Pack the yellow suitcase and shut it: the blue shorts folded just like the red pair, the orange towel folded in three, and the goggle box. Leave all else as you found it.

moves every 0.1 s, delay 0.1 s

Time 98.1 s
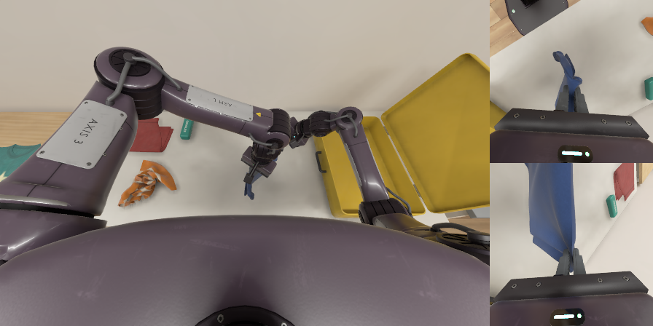C562 R535646361451579536436439546006e588608265 L506646320485598512420481557009e451545312 E500562

R508490500502511502500 L492490512505511506500
R508490500503511502500 L492490513505510506500
R508490501503511503500 L493490512505510506500
R507489500502511503500 L495490512505511505500
R507489500502511502500 L496489513505511505500
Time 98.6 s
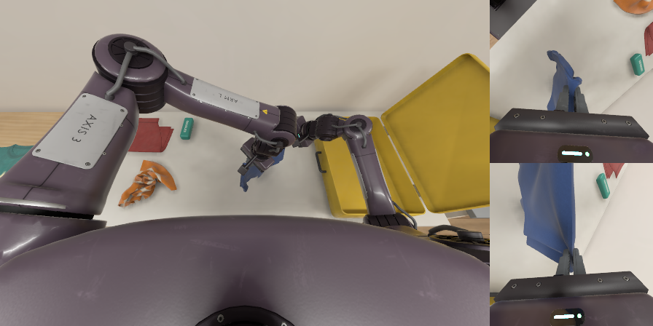C562 R540641362456575549450434556006e589610258 L503641328479595525437467570009e454540312 E500562

R507489500502511501500 L495489514506511505500
R507489501502511501500 L495490516507511504500
R506490500501511501500 L496490516507510503500
R506490500501511501500 L496489516507510503500
R506490500502511500500 L496490516507511504500
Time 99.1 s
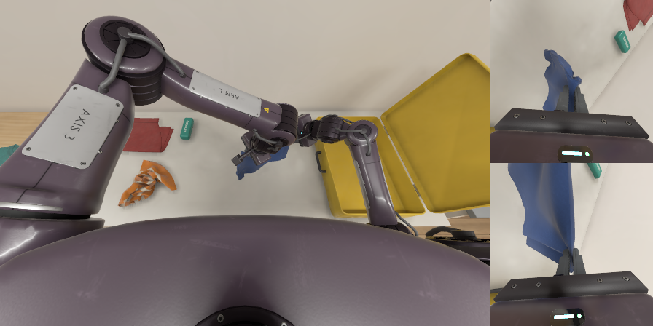C562 R544636362466573559464432564006e588612253 L501636337478589540455454577009e455535311 E500562

R506489500502511500500 L497489517507511504500
R505488500502511501500 L498489517507510503500
R505488501502511501500 L497488518507510503500
R505488501501511500500 L498488519506511503500e496488498
R504487501500511500500 L499487519506511502500
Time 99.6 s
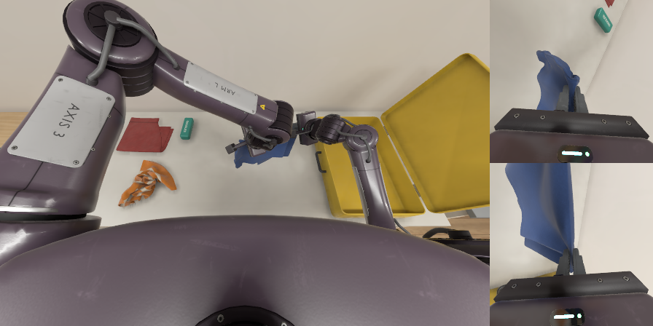C562 R548630364479571567479430568006e586614250 L500630348482582555475442578009e454529310 E500562

R504486501500511500500 L499487518507511501500
R503486501501510500490 L499487517506510501500
R503487501501509500500 L499487516505509501500
R502488501500508500500e489503507 L500488515505508500500
R502489501500508500500e486504507 L501489513505507500500
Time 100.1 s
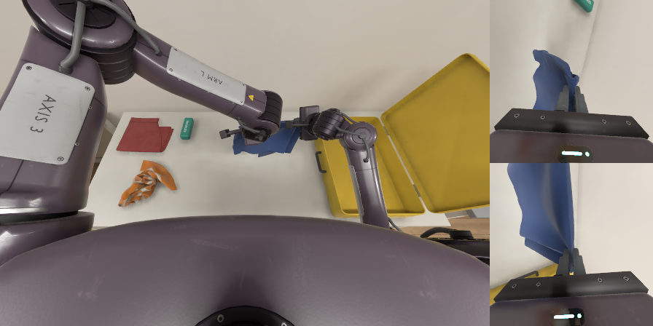C562 R550624365491571570492429570006e582615252 L501624358492575566490434574007e449524309 E500562

R502490501500507499500e488503506 L500490512504507500500
R501491500500506499500e492501505 L500491510503506501500
R501492500500505500500e494501504 L499492508503505501500
R501493499501504500500e495500502 L500494506502504500500
R500494499501503500500 L500495504502503500500
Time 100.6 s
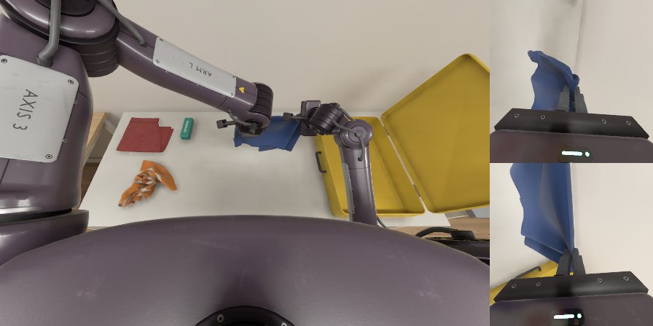C562 R552620366499571570499430571005e577617253 L502620364498571570499430571007e446521308 E500562

L499497502
hold
hold
hold
hold
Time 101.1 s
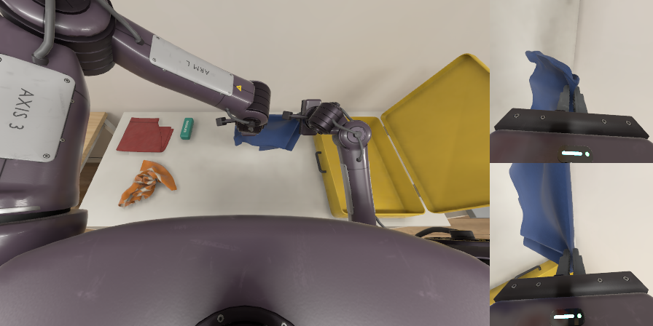C562 R552619366500571571500429571005e577617253 L502619365499570571500429570007e446521308 E500562

hold
R498498498 L497498498
hold
L498498498
hold
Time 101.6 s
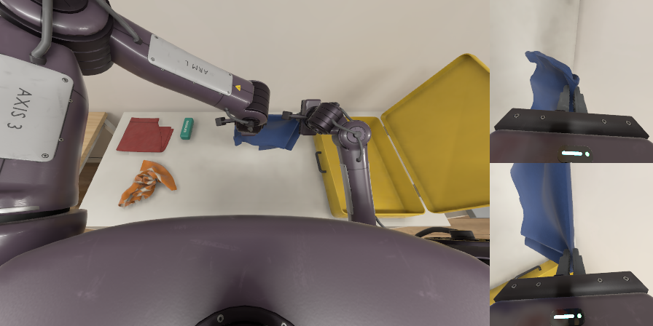C562 R551619366500571571499429571005e577617253 L501619365499570571500429570007e445521308 E500562

hold
hold
hold
hold
hold
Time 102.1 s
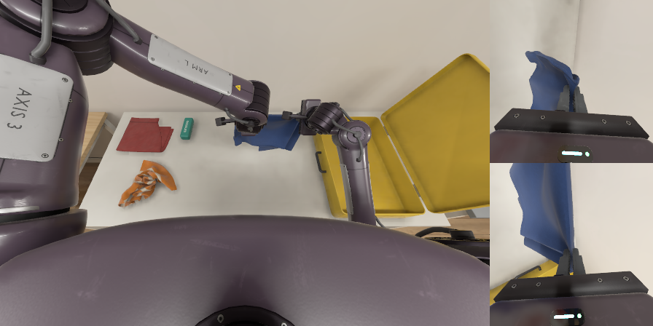C562 R551619366500571571499429571005e577617253 L501619365499570571500429570007e445521308 E500562

hold
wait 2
R501498502 L501498502
R503497506 L504497507
R507495510 L507496512
R509494514 L509495516e509502500
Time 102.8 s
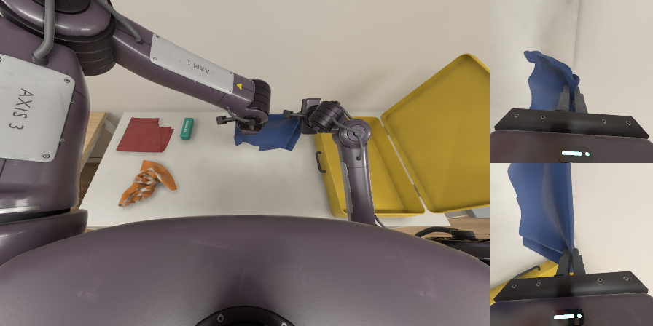C562 R553619368500571571499429571005e575617255 L503619368499570571500429570007e447522309 E500562

R510495516 L511495519e511503500
R511494516 L511494520e510506501
R511493516 L511494519e511507501
R511493516 L511494519
R511493516 L511494520
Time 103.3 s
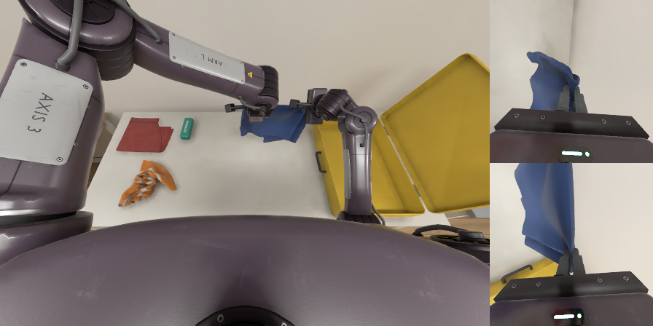C562 R559616378500571571499429571005e574614264 L509616379499571571500429571007e453524308 E500562

R510494516 L511494520500500499500e507515503
R510494516 L511494520e508517503
R511493516 L511494520e510518502
R511493515 L512494518e513519502
R510494513 L510495516
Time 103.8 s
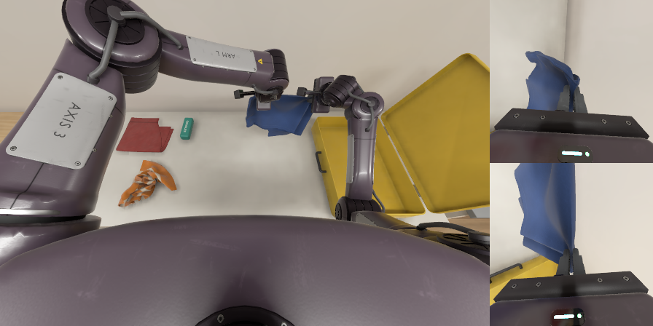C562 R566614387500571570500430571005e575610272 L516614391499571570499430571007e458532309 E500562

R507495510 L507495512
R504495506 L504496508e508511499
R501497502 L501497503
hold
R498498498
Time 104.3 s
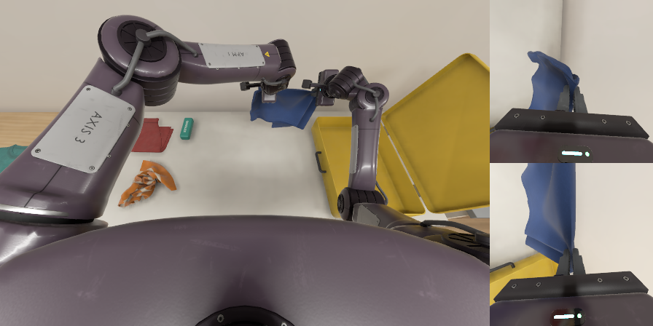C562 R569613392500571571500429571005e575608275 L520613396499571570499430571007e461535309 E500562

hold
hold
hold
hold
hold
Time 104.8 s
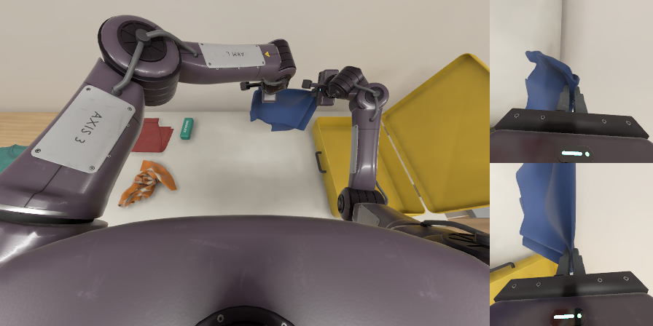C562 R569613392500571571500429571005e576608275 L520612397499571571499429571007e461535309 E500562

hold
hold
R499498498
hold
hold
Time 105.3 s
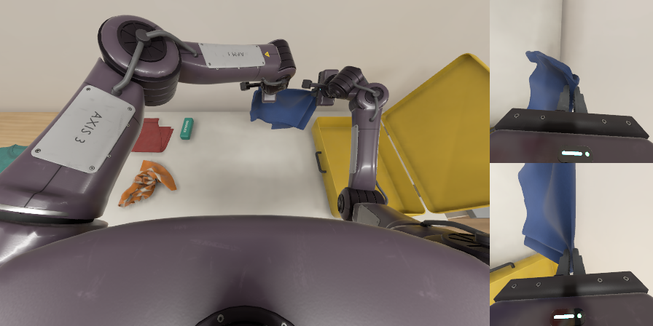C562 R569612392500571571500429571005e576608275 L520613397499571571499429571007e461535309 E500562

hold
B500499500
B501496500
B502490500
B503483500
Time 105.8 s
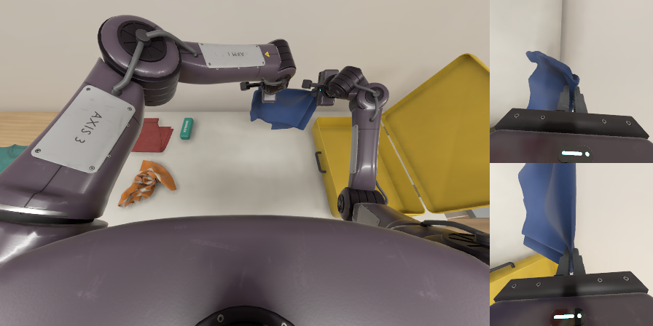C562 R569612392500571571499429571005e577608275 L520612397500571571499429571007e463535310 E500562

B503477500
B504471500
B505465500
B506460500
B507456500
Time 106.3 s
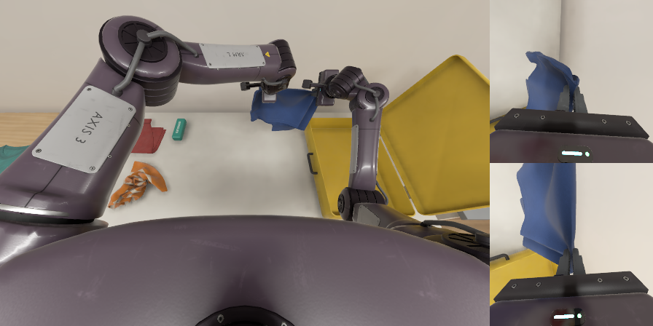C562 R569612392500571571499429571005e579608275 L520613397500571571499429571007e464535310 E500562

B507453500
B508450500
B508447501
B508444501
B508443500
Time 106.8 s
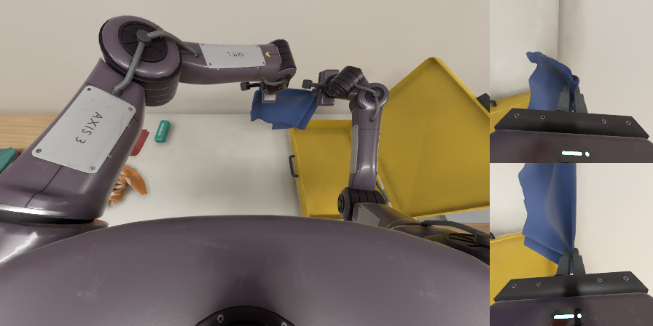C562 R569613392500571571500429571005e579608275 L520613397499571571499429571007e465535310 E500562

B509443500
B509443500
B509444500
B508446500
B507449500
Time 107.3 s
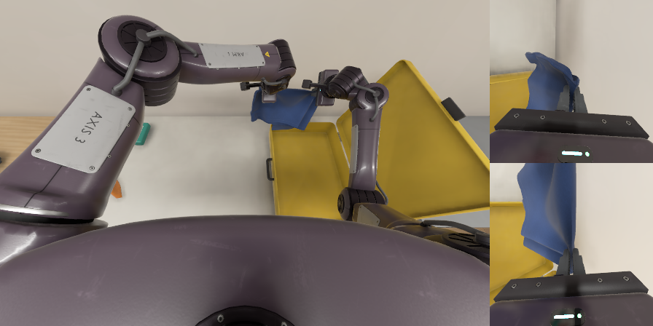C562 R569613392500571571500429571005e578608275 L519613397499571571499429571007e463535310 E500562

B507451500
B507455500
B506459500
B505464500
B505470501
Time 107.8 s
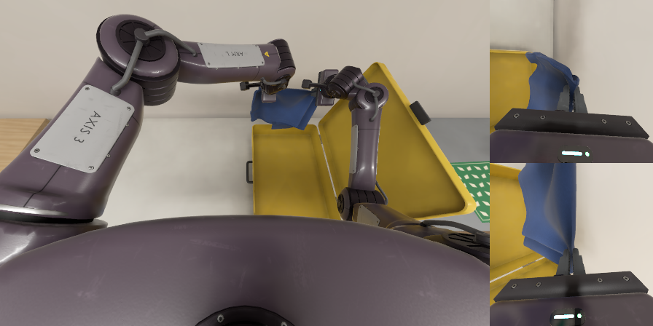C562 R568613392500571571500429571005e576608275 L519613397499571571499429571007e462535309 E500562

B504475501
L496498498 B503481500
B502487500
B501494500
hold
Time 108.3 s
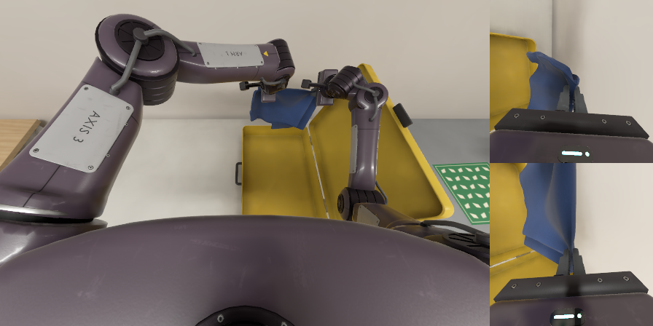C562 R568613392500571571500429571005e575608275 L519612396499571571499429571007e459535309 E500562

hold
hold
hold
hold
E493497
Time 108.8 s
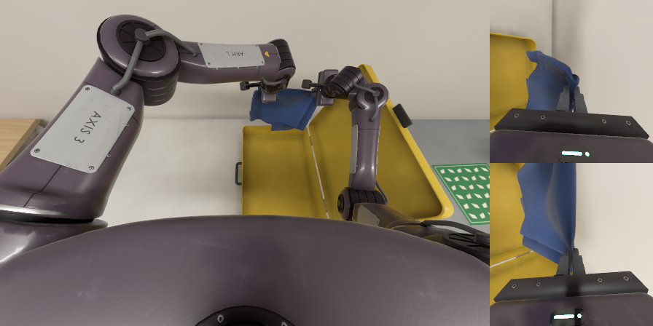C562 R569612392500571571499429571005e576608275 L520612397499571571499429571007e461535309 E500562

E473485
E447471
E432462
E438466
hold
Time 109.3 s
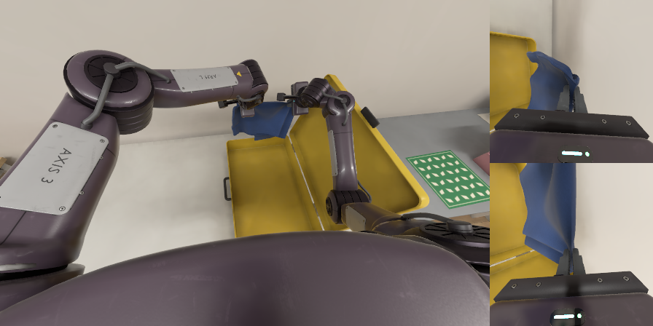C555 R533614401484571569484429569005e565610288 L484614395484571569484429569007e446537297 E487555

hold
hold
hold
hold
hold
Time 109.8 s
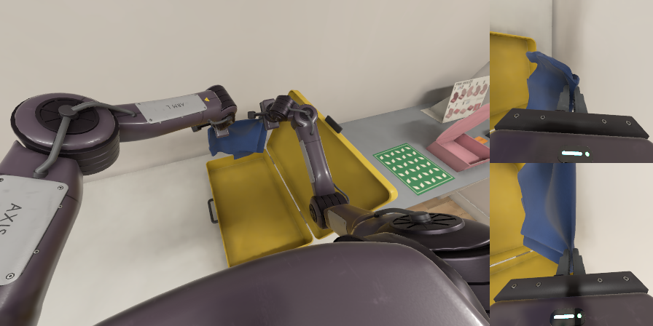C552 R517615403478571567478429567005e559611294 L468615392478571567477429567007e440538291 E482552

hold
hold
hold
hold
hold
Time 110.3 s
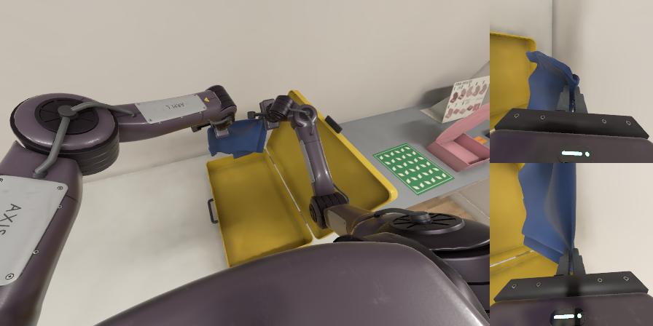C552 R517615403478571567478429567005e559611294 L468615392478571567477429567007e440538291 E482552

hold
hold
R500501498 L499501498
R500504498 L500504498
R500506498 L500507498
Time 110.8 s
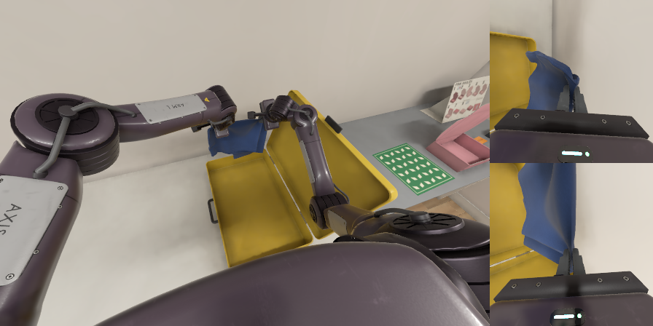C552 R517616403478571567478429567005e560611293 L468616392478571567477429567007e440539291 E482552

R501508498 L500508499
R501511498 L500511499e502517502
R501514498 L500514498e501520502
R501516498 L500518498
R501518497 L501518499
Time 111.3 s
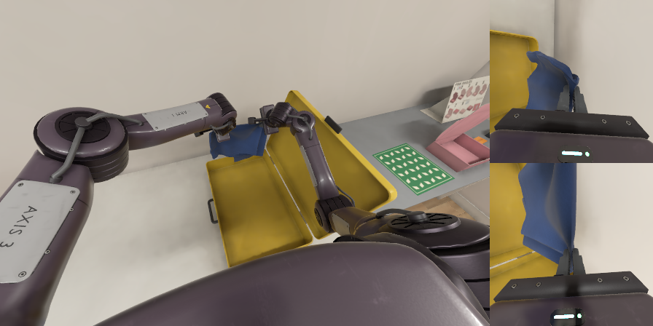C552 R517623403478571567478429567005e564612291 L469623392478571567477429567007e440546292 E482552

R502519497 L501518499e505521501
R502518497 L500519498
R501518497 L499519497
R500518496 L500518498
R500518496e508498497 L500518497e505520498
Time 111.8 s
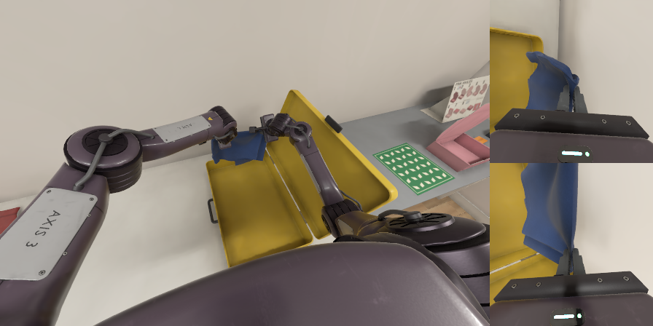C552 R518634403478571567478429567005e569613287 L470634393478571567477429567007e442554292 E482552

R501518496 L500519495
R501518496 L499519493
R500519494 L501518492
R501517494 L501517490
R501516494 L502517489
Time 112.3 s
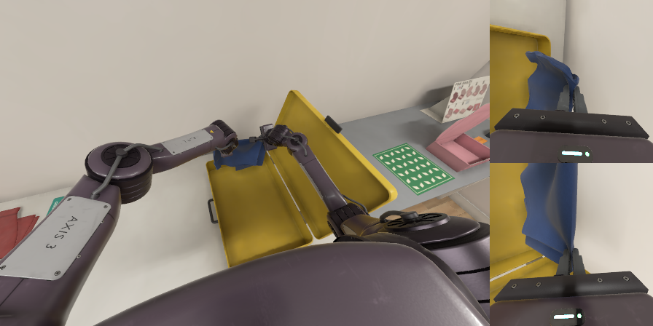C552 R519646401478571567478430567005e572614284 L470646391478571567477429567007e443562291 E482552

R501516492 L502516488e500516497
R502515491 L503515487
R503515489 L503515486
R503515488 L504514485
R504513488e506500494 L504514484
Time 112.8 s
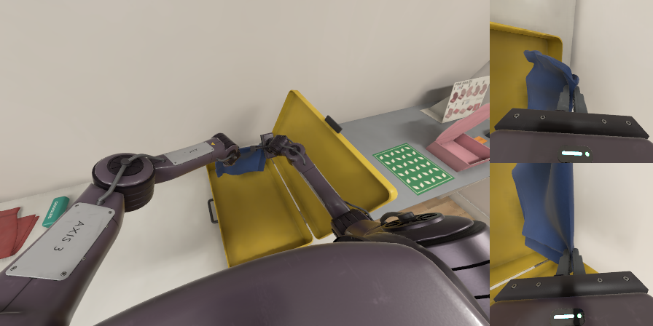C552 R520655397478571567478429567005e574615279 L472655385477571567477429567007e441568289 E482552

R504512488e506499495 L504512484
R503512488 L503512483
R503511488 L504512483
R503509488 L503509484
R503507489 L503507485
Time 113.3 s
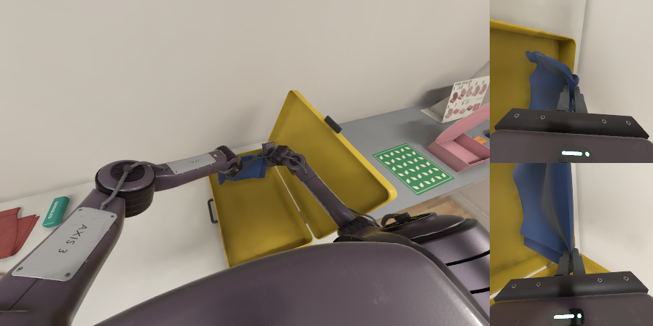C552 R522663391478571567478429567005e578616275 L475663377478571567477429567007e439571288 E482552

R503506490 L503506487
R502505491 L503505489
R501504493 L502503491
R501502495 L501502493
hold
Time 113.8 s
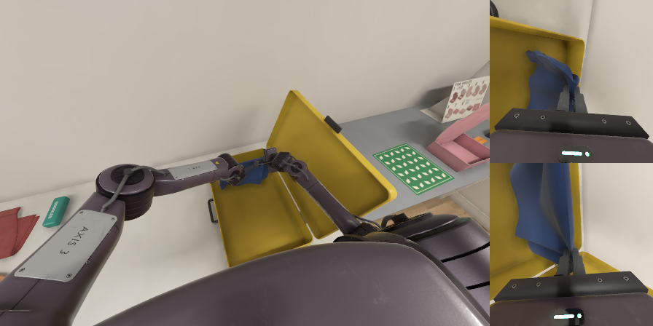C552 R524666387478571567478429567005e579616272 L477666372478571567477429567007e439573288 E482552

hold
hold
hold
hold
hold
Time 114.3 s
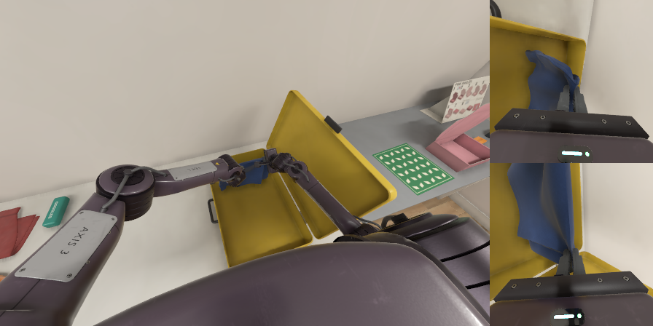C552 R524666387478571567478429567005e580616271 L477666371478571567477429567007e439573288 E482552

hold
hold
hold
hold
hold
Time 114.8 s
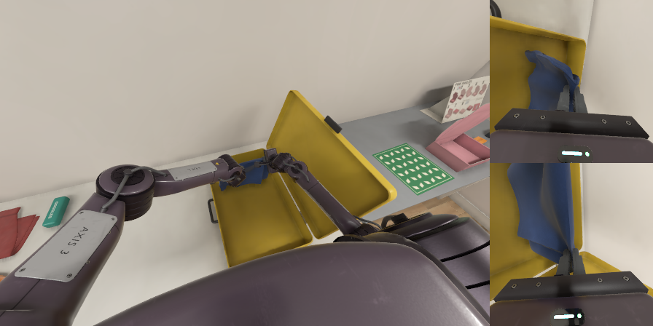C552 R524666387478571567478429567005e580616271 L477666371478571567477429567007e439573288 E482552

R500500497 L500499497
R500501494 L501500495
R501501492 L501502492
R502502491 L502503490
R503504490 L502504489500501501500
R503505488 L502504488
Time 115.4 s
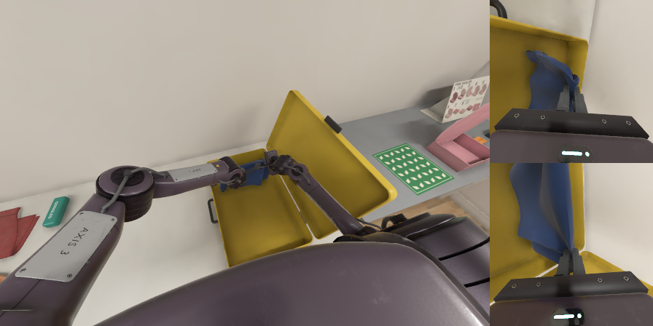C552 R525668384478571567478429567005e581616268 L478668368478571567477429567007e438574288 E482552

R504505486 L503505486
R505507484501500500500e508498492 L504507484
R505508484e509498492 L504508483
R505508484 L505508483
R505508483 L505508483e504504499
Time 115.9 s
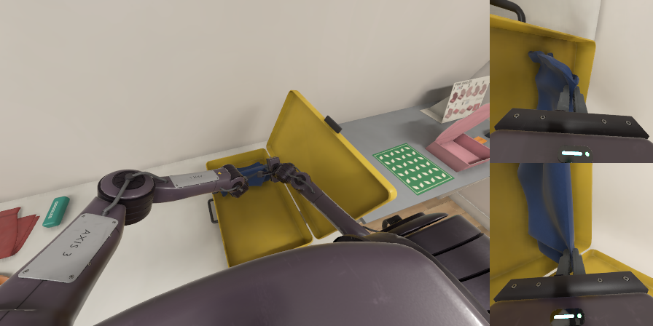C552 R527672377477570567478429567005e586615262 L480672361477571567478429567007e438577287 E482552

R505508483 L504509483
R504509484 L504509484
R504510485 L504510483
R504511485 L504510484
R504511485 L503511486
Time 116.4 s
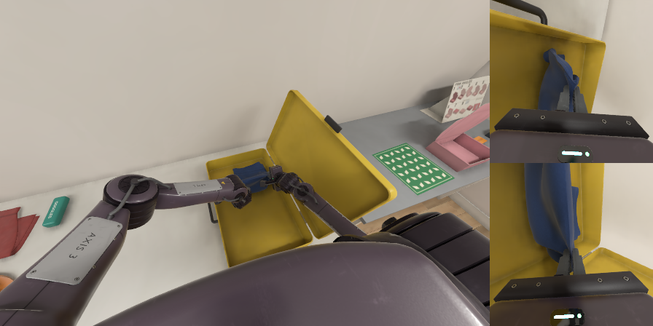C552 R530678369477570567478429567005e588614256 L483678352478571567478429567007e439580285 E482552

R504512486 L503512486e500513493
R503513487 L503513486
R503513487 L502513487
R504513487 L503513487
R504514487 L504514487e504511494
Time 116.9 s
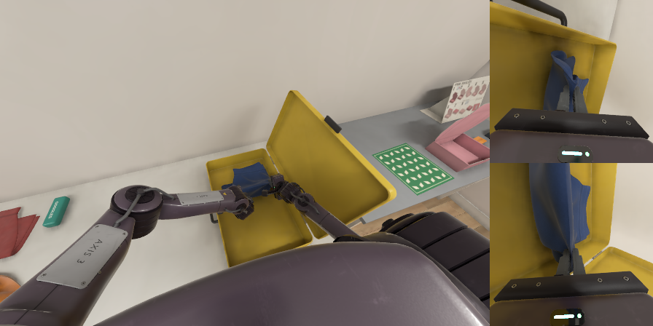C552 R533686362477570567478429567005e589614252 L485685346477571567478429567007e440587282 E482552

R503514487 L504514487e502513492
R503514487 L502514488e503511493
R503513487 L502514487e505509494
R503514488 L503513487e504510493
R503514488 L503513488e503512492
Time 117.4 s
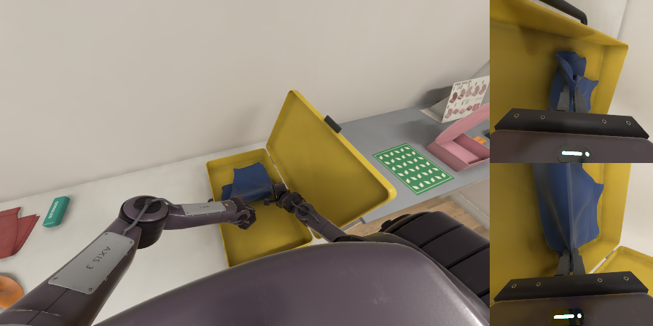C552 R535694355477570567478429567005e589614249 L487694339478571567478429567007e442593279 E482552

R503514488 L503514487e505511492
R503514487 L503514487e505511492
R503513488 L503513488e504511491
R504512488 L503513487e505510491
R503510488 L502511489e505508493
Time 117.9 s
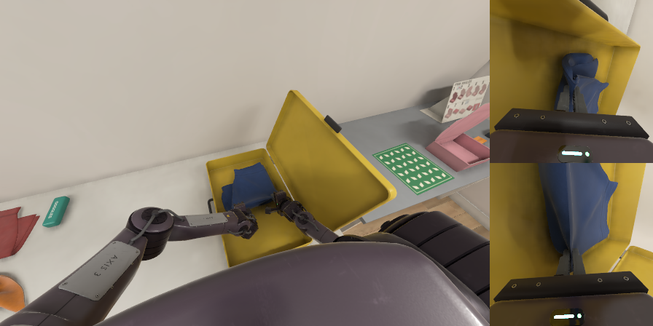C552 R537702349477570568478429567005e588614246 L489702333477571567478429567007e444599274 E482552

R503509489 L503508490e504507494
R502507491 L502506491e503506494
R502505492 L501505492e502505495
R502505493 L501505493
R501503495 L501503495
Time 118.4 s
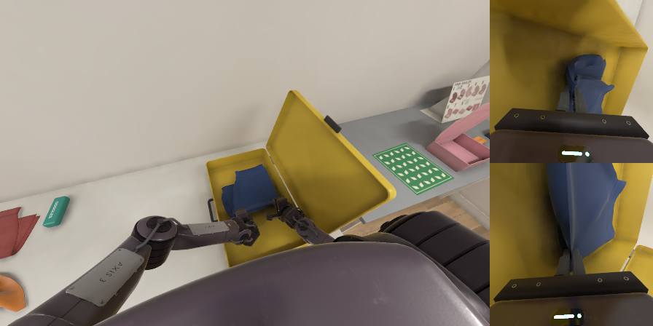C552 R538706345477570568478429566005e588614244 L491706329477571567478429567007e445602271 E482552

R500501497 L501501497
hold
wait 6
R500500499500500500523 L499500499500500500521
hold
hold
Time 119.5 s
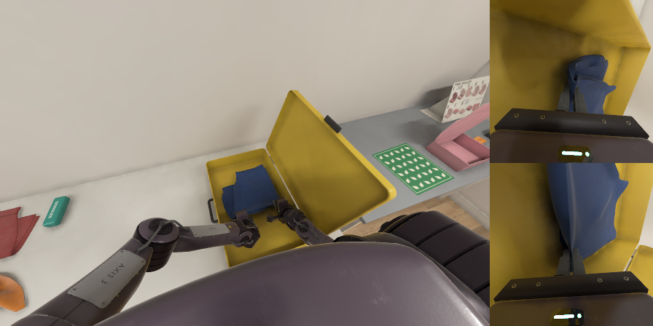C552 R538707344477570568478429566005e587614244 L491707328477571567478429567007e446602271 E482552

hold
hold
hold
hold
hold
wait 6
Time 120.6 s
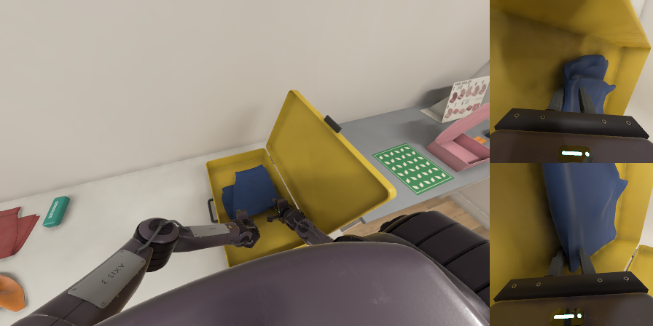C552 R538707344477570567478429567028e587614244 L491707328477571567478429567028e446602271 E482552

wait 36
R500498499 L499498499
R500497499 L499497499
R499496499 L499496499
R499496499 L500496499
hold
hold
